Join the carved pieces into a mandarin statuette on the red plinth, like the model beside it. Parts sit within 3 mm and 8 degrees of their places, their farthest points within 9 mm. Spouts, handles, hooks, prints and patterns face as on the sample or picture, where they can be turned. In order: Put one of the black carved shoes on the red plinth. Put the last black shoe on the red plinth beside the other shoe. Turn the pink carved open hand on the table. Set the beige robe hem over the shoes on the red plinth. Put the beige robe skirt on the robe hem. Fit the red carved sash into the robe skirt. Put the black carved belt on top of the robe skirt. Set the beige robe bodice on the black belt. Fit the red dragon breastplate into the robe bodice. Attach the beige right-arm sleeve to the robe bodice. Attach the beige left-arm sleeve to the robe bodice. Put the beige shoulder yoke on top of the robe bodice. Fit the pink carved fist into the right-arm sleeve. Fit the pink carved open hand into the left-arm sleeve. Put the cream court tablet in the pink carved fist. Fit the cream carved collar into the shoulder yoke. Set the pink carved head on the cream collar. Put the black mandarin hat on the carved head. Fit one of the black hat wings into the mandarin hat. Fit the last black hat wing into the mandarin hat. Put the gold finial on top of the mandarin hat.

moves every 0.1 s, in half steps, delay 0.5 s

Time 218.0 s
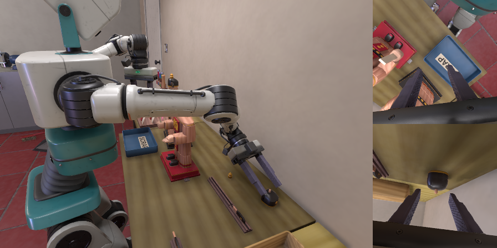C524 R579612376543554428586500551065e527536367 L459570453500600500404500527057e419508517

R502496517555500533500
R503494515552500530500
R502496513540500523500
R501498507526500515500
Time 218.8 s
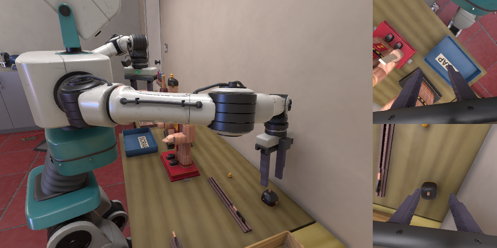C524 R580609382505600492586500552065e526528334 L459570453500600500404500527057e419508517

hold
hold
R498502499
hold
hold
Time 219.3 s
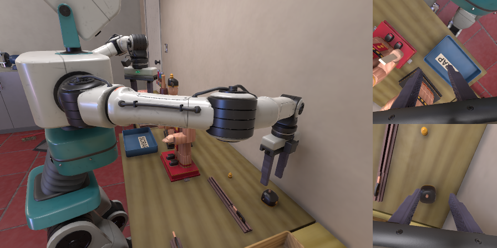C524 R580609383500600500586500552065e526529332 L459570453500600500404500527057e419508517

hold
B496500500
B484500500
B470500500
B464500500
B469500500
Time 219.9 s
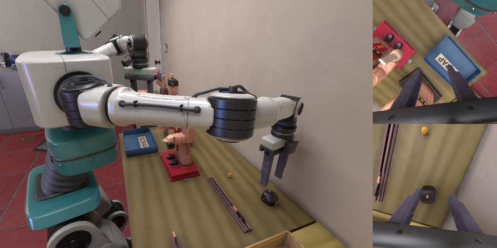C524 R580609383501600500586500552065e526529332 L459570453500600500404500527057e419508517

B483500500
hold
hold
hold
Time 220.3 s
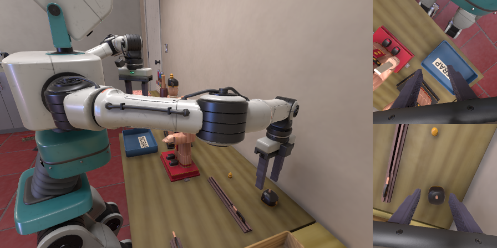C524 R573609378500600500586500552065e520529328 L452570449500600500404500527057e413508513

hold
hold
hold
R511500501
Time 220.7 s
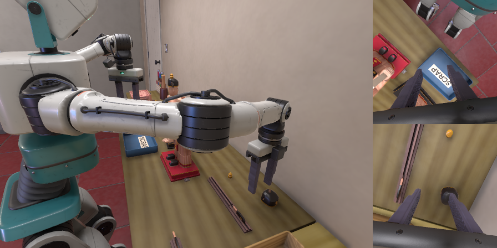C524 R567609374501600500586499552065e513529323 L446570445501600500404500527057e406508508

R521500503
R538500506500498500500
R549500507
R542500508
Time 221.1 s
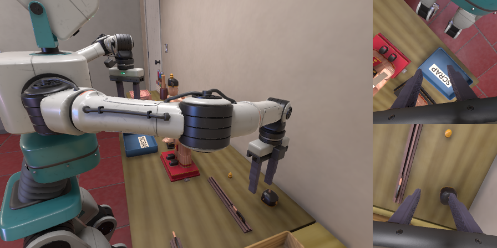C524 R567609374500600500586500552065e513529323 L447570445500600500404500527057e406508508

R528500504500498500500
R513498501
R504500500
hold
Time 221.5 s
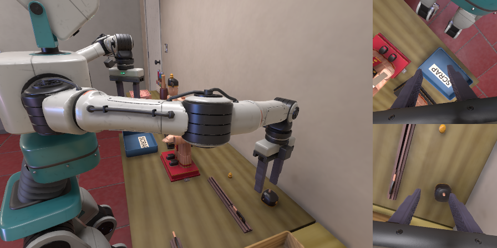C524 R574609375500600500585500552065e514530328 L446570445500600500404500527057e406508508

hold
R500510500
R500522500500498500500
R502536501500496500500
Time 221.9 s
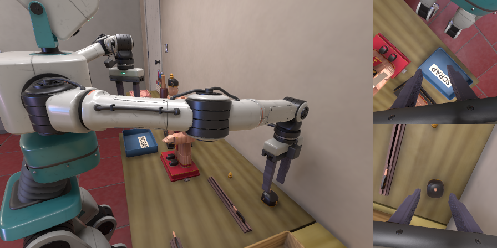C524 R579609376500600500585500553065e516531336 L446570445500600500404500527057e406508508

R502544501
R500548500
R500546500
R500538500
R500526500
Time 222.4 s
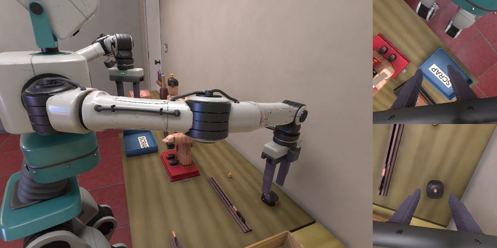C524 R579612376500600500584500554065e516532336 L446570445500600500404500527057e406508508

R500514500
hold
hold
R500500500
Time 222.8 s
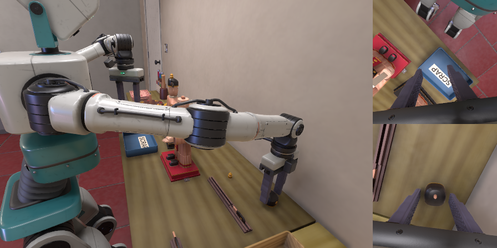C524 R579622376500600500584500555065e516537339 L446570445500600500404500527057e406508508

R500500500500500500460
R500500500500500500460
R500500500500500500460
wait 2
R500500500500500500460
R500500500500500500490
R500500500500500500490
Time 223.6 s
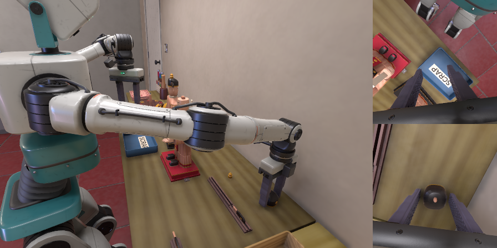C524 R579625376500600500584500555065e515539339 L446570445500600500404500527057e406508508

R500498500500500500490
R500484500
R500464500
R495434504500504500500
R488410509500510500500
R475402516500524500500
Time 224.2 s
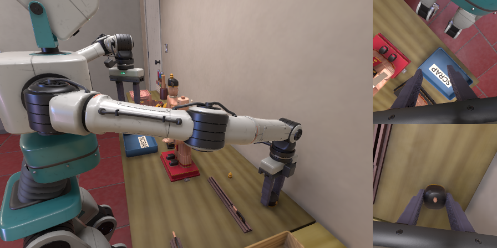C524 R579625376500600500584500555048e515539339 L446570445500600500404500527057e406508508

R463406525499538502500
R452412535499550502500
R445416540500558500500e495456485
R441420540500560500500e493454489
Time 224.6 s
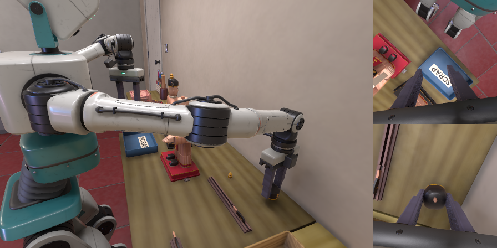C524 R578615377501600500585499553048e516535337 L447570445500600500404500527057e406508508

R440420542502560501500
R441420543501562503500
R441420543501562503500
R440420544502560501500
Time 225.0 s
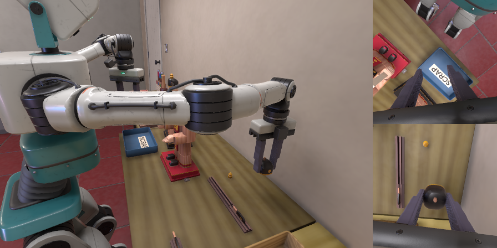C524 R570594383501600500597499524048e515525331 L447570445500600500404500527057e406508508

R439422546502558501500
R436428544500554500500
R432434546499550502500
R426438550501546503500
